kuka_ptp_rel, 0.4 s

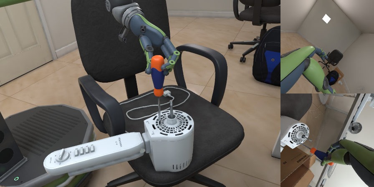R joints 90 53 14 123 36 -86 -91, -3 -728 766, -88 -34 -33, 42 -88 -23, 21, tips 27 47 145, 23 87 145, 6 80 147. L joints -21 51 0 139 -4 -83 56, 533 -86 1014, 38 -88 -27, -92 -36 -12, 118, tips 15 27 141, 23 -110 144, 6 -110 144. Torso joints 525. Camera -432 -980 987, 72 47 -52, 50 -86 -10

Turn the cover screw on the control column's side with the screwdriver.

R: PTP_REL {A1 0.23, A2 0.80, A3 -4.79, A4 2.75, A5 -12.12, A6 -1.11, A7 1.62}
R: GRIP(6.3)
L: PTP_REL {A1 -0.08, A2 -0.01, A3 0.05, A4 -0.06, A5 0.13, A6 0.10, A7 -0.05}
